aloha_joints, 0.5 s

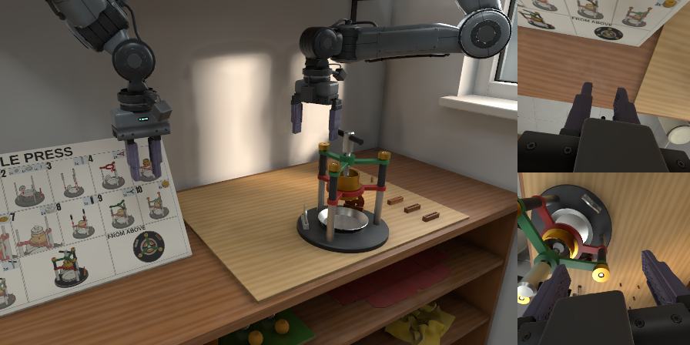R joints -21 15 -38 117 -44 -93 -26, 164 -48 251, -1 0 -100, 94 34 -1, 94. L joints -31 79 -32 122 -34 -38 102, 141 380 238, 0 0 -100, 0 -100 0, 30. Torso joints 774. Base. Camera -580 556 505, 80 -48 -36, -51 -86 -1
[-0.538, 1.374, -0.560, 2.137, -0.596, -0.666, 1.777, 0.32, -0.372, 0.254, -0.670, 2.049, -0.762, -1.622, -0.453, 1.00, 0.774, 0.000, 0.000, 0.000]

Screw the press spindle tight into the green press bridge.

[-0.538, 1.377, -0.560, 2.137, -0.596, -0.664, 1.778, 0.32, -0.332, 0.515, -0.899, 2.140, -0.782, -1.525, -0.312, 1.00, 0.774, 0.000, 0.000, 0.000]
